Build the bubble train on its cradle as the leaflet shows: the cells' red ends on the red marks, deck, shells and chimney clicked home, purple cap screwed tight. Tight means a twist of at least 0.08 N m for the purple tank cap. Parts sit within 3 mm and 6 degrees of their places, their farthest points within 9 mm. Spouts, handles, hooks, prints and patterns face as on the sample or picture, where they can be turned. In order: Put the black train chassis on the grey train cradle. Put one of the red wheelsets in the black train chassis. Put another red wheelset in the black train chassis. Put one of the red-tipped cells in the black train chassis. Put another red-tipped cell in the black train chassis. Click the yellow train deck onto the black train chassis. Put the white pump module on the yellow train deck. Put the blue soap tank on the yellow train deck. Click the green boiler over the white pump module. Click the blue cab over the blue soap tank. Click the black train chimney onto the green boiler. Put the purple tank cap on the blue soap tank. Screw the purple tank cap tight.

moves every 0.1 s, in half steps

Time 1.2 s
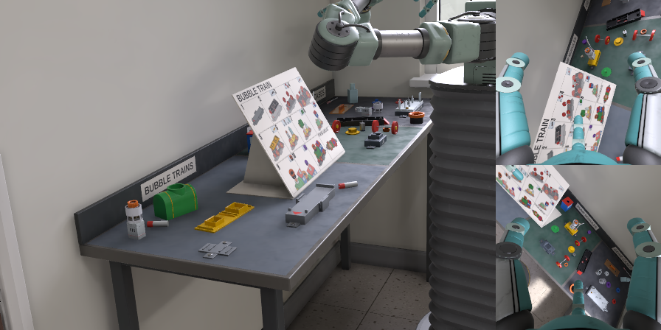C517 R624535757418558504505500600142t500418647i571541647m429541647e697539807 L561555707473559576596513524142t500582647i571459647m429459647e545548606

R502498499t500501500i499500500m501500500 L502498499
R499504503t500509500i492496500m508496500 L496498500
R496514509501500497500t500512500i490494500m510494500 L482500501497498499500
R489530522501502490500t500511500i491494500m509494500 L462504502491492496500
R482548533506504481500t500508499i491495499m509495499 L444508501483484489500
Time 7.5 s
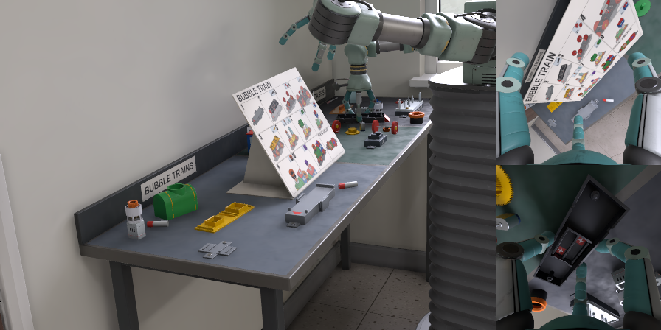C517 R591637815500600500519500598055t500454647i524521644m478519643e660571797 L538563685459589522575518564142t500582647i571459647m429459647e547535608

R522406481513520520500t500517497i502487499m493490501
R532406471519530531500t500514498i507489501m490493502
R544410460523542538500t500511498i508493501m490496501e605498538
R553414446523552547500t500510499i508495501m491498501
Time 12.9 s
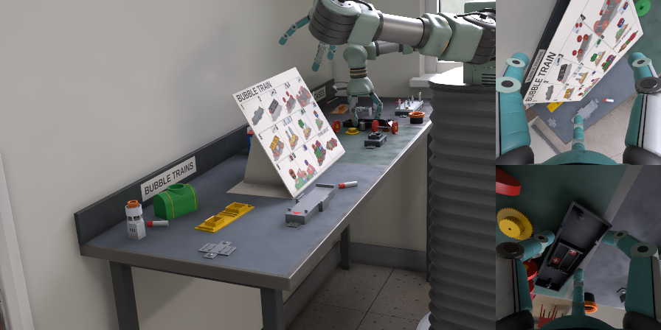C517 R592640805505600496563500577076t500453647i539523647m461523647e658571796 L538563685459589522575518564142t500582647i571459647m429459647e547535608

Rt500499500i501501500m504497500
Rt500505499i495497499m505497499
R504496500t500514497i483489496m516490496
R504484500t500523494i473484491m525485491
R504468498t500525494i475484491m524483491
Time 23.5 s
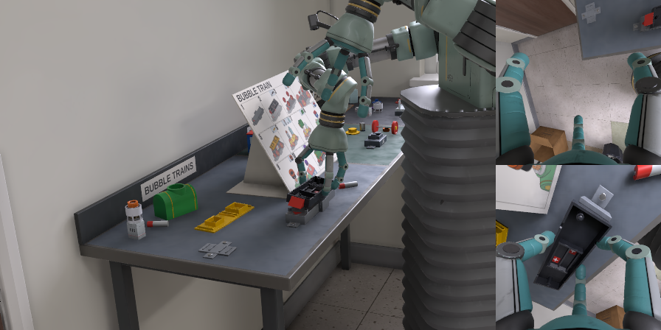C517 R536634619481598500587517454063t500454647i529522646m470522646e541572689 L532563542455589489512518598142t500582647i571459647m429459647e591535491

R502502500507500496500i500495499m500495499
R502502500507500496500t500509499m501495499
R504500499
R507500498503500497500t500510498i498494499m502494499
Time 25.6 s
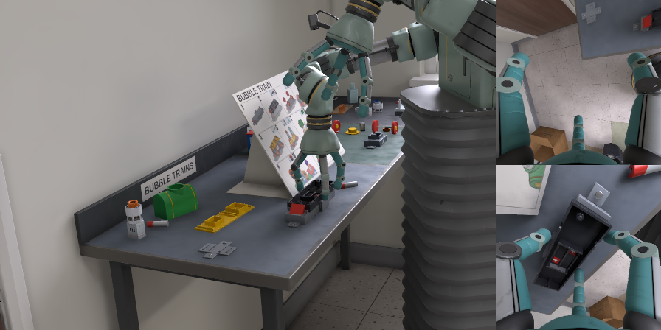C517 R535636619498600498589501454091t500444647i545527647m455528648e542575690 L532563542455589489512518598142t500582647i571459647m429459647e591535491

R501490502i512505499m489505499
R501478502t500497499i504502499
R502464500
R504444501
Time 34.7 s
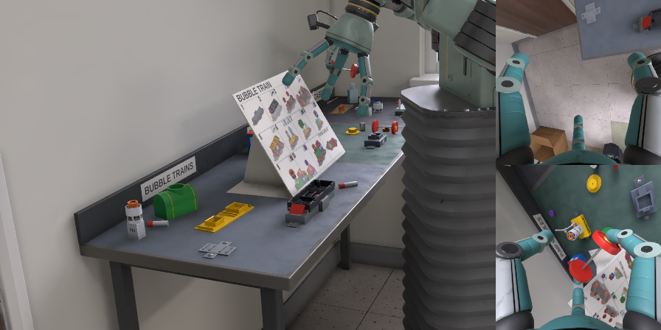C517 R570582755475591532507535407084t500452647i545526647m456525646e643551767 L532563542455589489512519598142t500582647i571459647m429459647e590535491

R502482325484416457500i490497500
R496490324481414458500i490497499m509498499
R492498323481414460500i490497499m510498499
R488504324482412465500i489497499e313512466
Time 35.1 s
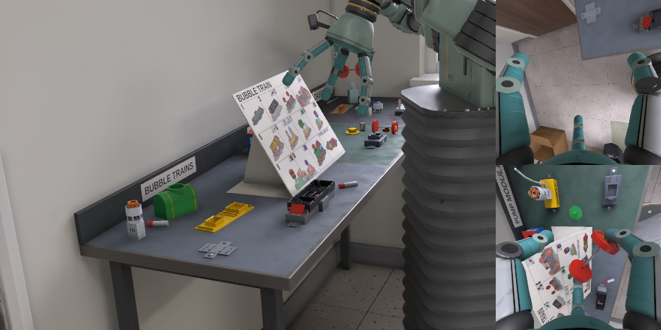C517 R569580727485598515554521419083t500452647i544524647m456525646e619551767 L532563542455589489512519598142t500582647i571459647m429459647e590535491

R483508325483412469500m511498499e313500450
R481512324486412474500e313496433
R477516325490412481500i488498499
R473520326493412488500m512497499
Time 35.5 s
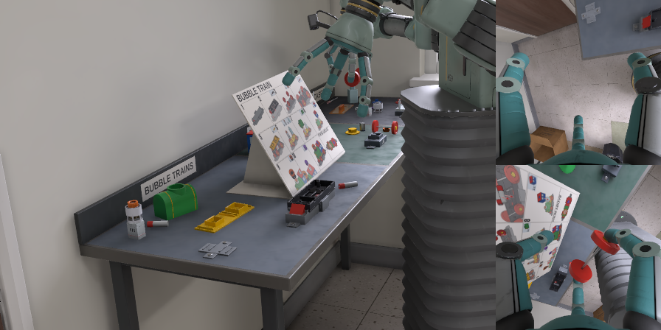C517 R566582700495600504588506452083t500452647i544524647m456525646e590551758 L532563542455589488512519598142t500582647i571459647m429459647e590535491

R466526327495412497500
R464530330495414503500i487497498m513497499
R461534334495414511500
R456536337495414519500m514497499
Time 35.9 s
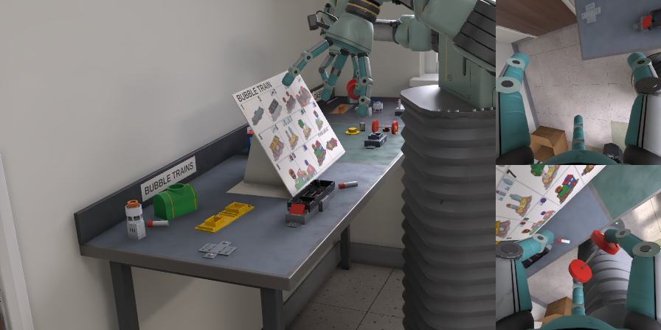C517 R560587673495600500600505497083t500452647i544524646m456524646e563553739 L532563542455589489512518598142t500582647i571459647m429459647e590535491

R451538340495414528500i487498499
R449540341496414534500i486499499m515498499
R444544344497416538500
R439546347496416542500m516498499e447524390 Le498502501
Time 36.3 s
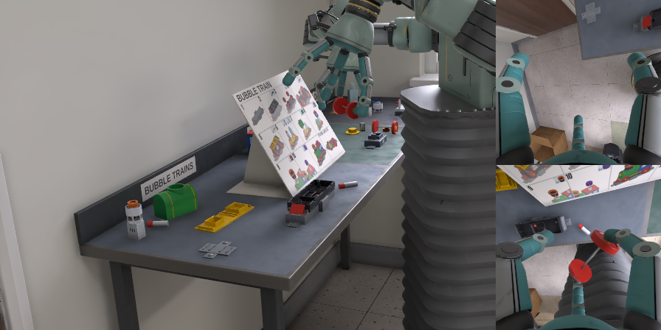C517 R552592651483598494591518537083t500452647i544524646m456524647e549554718 L532563542455589489512518598142t500582647i571459647m429459647e591535491

R434548352498420543500
R431552355491426537500i485498498
R425554360485434529500i484498498m516498498
R420556365477444517500m517498498
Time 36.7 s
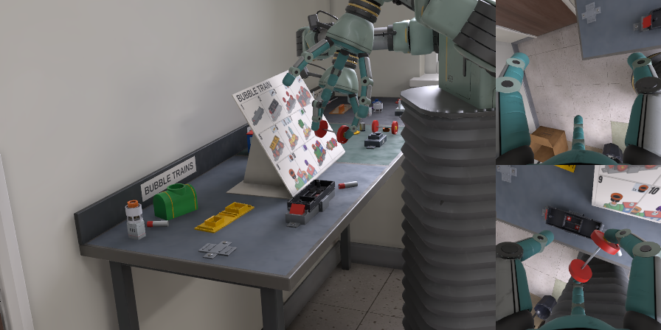C517 R540601624468592479558537572083t500452647i544524647m456524647e543560703 L532563542455589489512518598142t500582647i571459647m429459647e591535491

R417556370472452505500
R420556383474464498500i483499498
R428552400477476494500m518497498
R443546424485486494500
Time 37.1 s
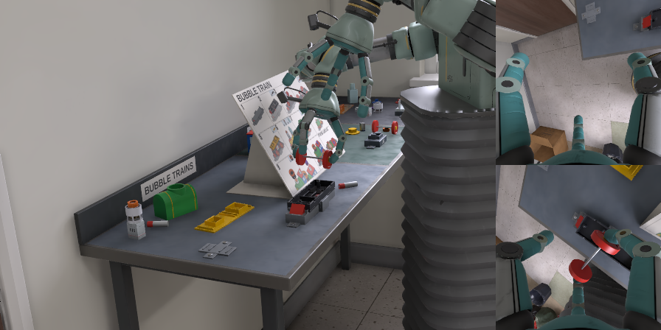C517 R528610603475588460541547578083t500452647i544524647m456524647e543573695 L532563542455589489512518598142t500582647i571459647m429459647e591535491

R457538448i482498498
R474526471494498499500
R486514488m519497498
Ri481498497m519497497
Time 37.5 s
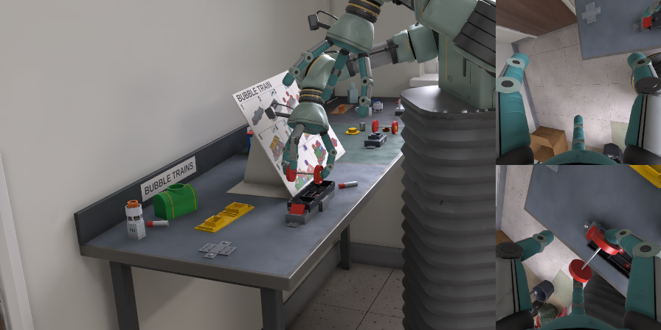C517 R523615596478587456539549578083t500452647i544525647m456524647e543578691 L532563542455589489512518598142t500582647i571459647m429459647e591535491

Rm520497497
hold
hold
Ri480498498
Rm521497497
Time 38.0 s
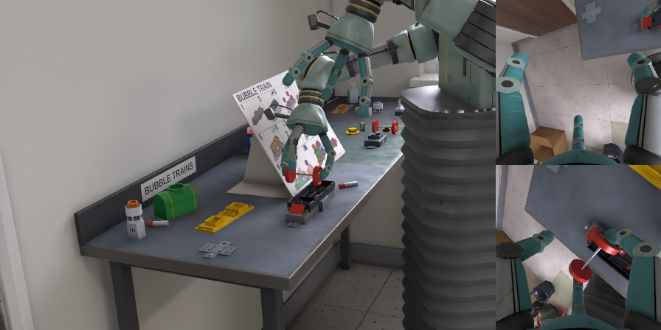C517 R522616596477587456539550577083t500452647i544525647m456524647e543578691 L532563542455589489512518598142t500582647i571459647m429459647e591535491

R501498504i480497497
R502498507i479497497
Rm522497496
hold
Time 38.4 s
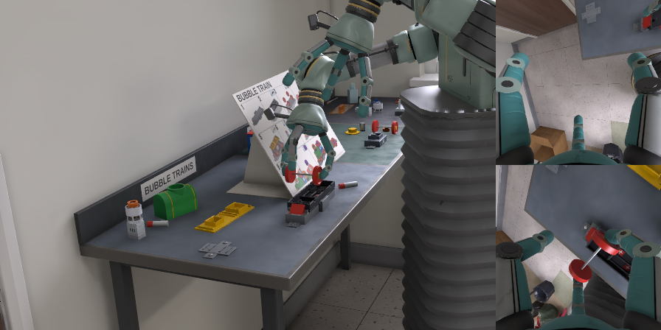C517 R522616596477587456539550577083t500452647i544525647m456524647e543578691 L532563542455589489512518598142t500582647i571459647m429459647e591535491

Ri478496497
hold
Rm522497496
Ri477496496
R501502502m523497496
R499514504i476496496
R498528508501498502500
R498544510
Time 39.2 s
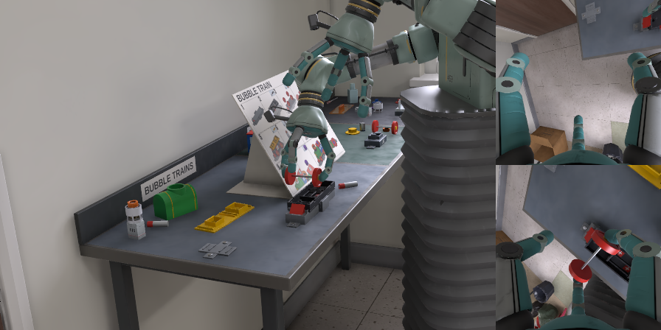C517 R522618597477587456539550577083t500452647i544525647m457524646e544580691 L532563542455589489512518598142t500582647i571459647m429459647e591535491

R498550510501496502500m524497496
R499548506i475495496
R499542504
R501536502
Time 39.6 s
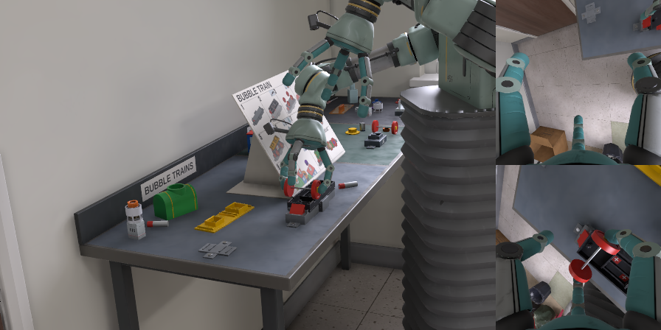C517 R521626598477587456537550578083t500452647i544525647m457524646e545584692 L532563542455589489512518598142t500582647i571459647m429459647e591535491

R503532503
R501524502i474495495m525497495
R501518502
R501514502
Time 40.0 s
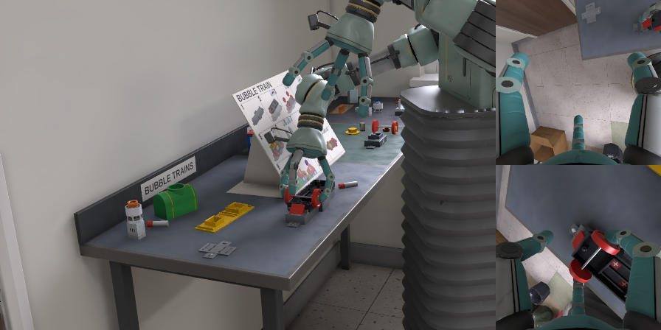C517 R521631598477587456537549578083t500452647i544525647m457524646e546587693 L532563542455589489512518598142t500582647i571459647m429459647e591535491

R501510502i473494495
hold
Rm526497496
Ri472494495
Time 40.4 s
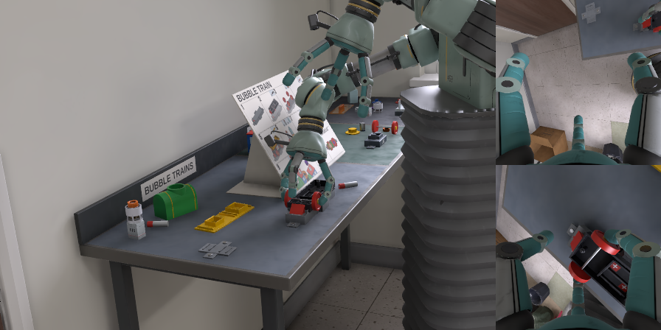C517 R521632598477587456537549578082t500452647i543524647m457524646e547588693 L532563542455589489512518598142t500582647i571459647m429459647e591535491

Rm526498495
hold
Ri472495494m527497495
Rt500491500i479499497m519502498
Rt500489500i482502498m516504499
Ri484503499m515505499
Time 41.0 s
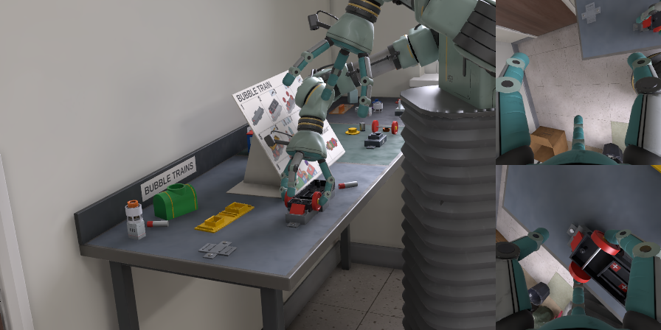C517 R521632598477587456537550578089t500443647i543526647m456526647e547588693 L532563542455589489512518598142t500582647i571459647m429459647e591535491

Ri486503499m514506499
Ri487503499m512506499
Ri488503499m511506499
Ri490503499m509506499
Ri491503500m508506500
Ri493503500m507506500
Ri494503500m505506500
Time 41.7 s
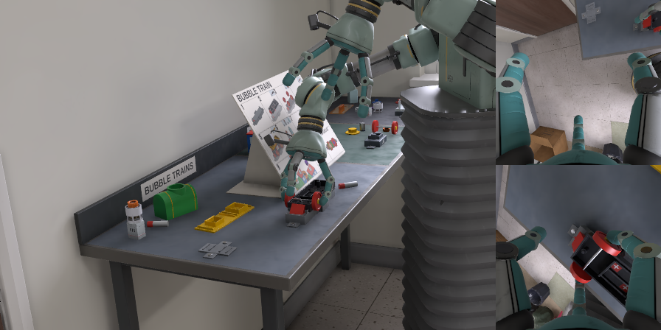C517 R521632597477587456537550578094t500441647i544528647m455530647e547588692 L532563542455589489512518598142t500582647i571459647m429459647e591535491

Ri495503500m504505500
Ri497503500m503505500
Ri498504500m502504499
Ri499503500m502504499
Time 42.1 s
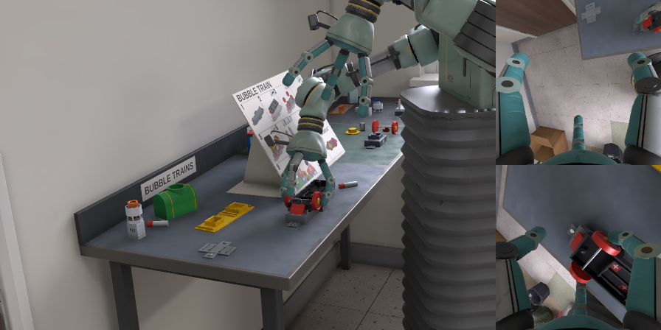C517 R521632598477587456537550578096t500441647i545530647m455533647e547588693 L532563542455589489512518598142t500582647i571459647m429459647e591535491

Ri501503500m501503499
Rm499501500
Ri502502500m498499500
Ri502501499m498498500
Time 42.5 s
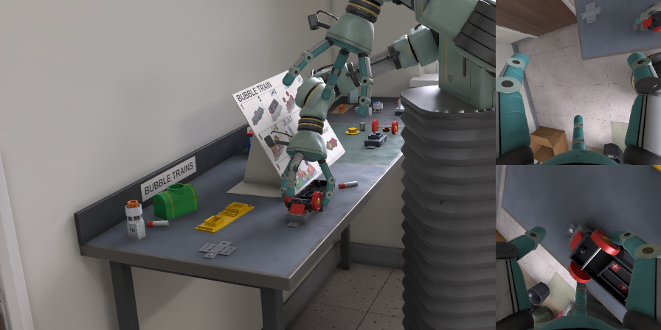C517 R521632598477587456537549578099t500441647i546532647m453534647e547588693 L532563542455589489512518598142t500582647i571459647m429459647e591535491

Ri504499500m496497500
Ri504498500m496497500
Ri504498500
Rm498499500
Rm499499500
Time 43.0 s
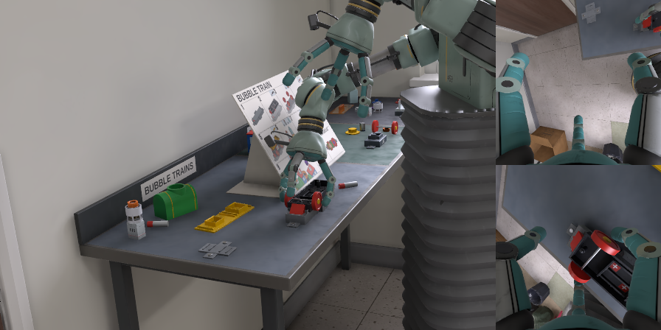C517 R521632598477587456537549578102t500441647i551530647m449530647e547588693 L532563542455589489512518598142t500582647i571459647m429459647e591535491

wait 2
R502496500t500492500i507503500m493504500
R502492500
R502484500i505503500
R503472503
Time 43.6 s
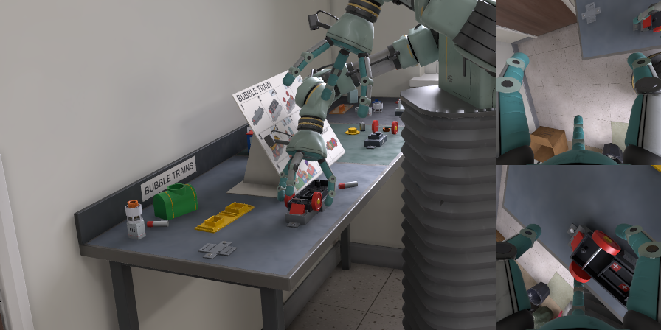C517 R521632598477587456537549578116t500434647i557533647m443533647e546588693 L532563542455589489512518598142t500582647i571459647m429459647e591535491

R503458503
R501446502
R501446502
R502454500
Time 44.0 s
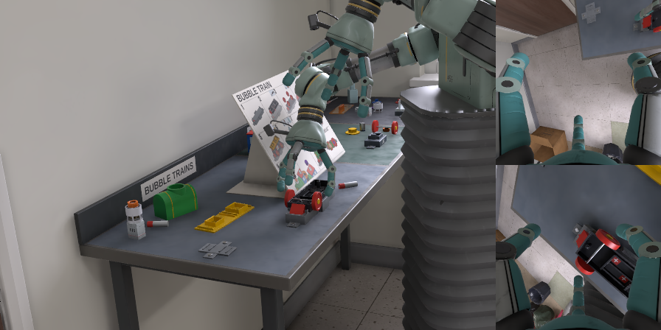C517 R521625598477587456537550578117t500433647i558533647m442533647e545583693 L532563542455589489512518598142t500582647i571459647m429459647e591535491

R504470501
hold
hold
hold
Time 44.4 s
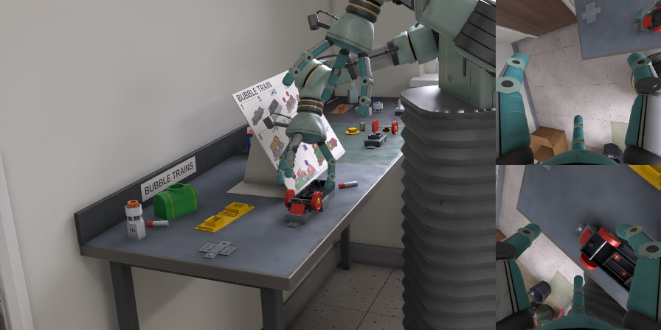C517 R521621598477587456537549578117t500433647i558533647m442533647e544581692 L532563542455589489512518598142t500582647i571459647m429459647e591535491

hold
R504486509t500506500i497498500m503498500e501502502
R505476520501502502500m504498500
R512468544503504503500i496498500m504498500
R520466569509506506500i497498500m503498500
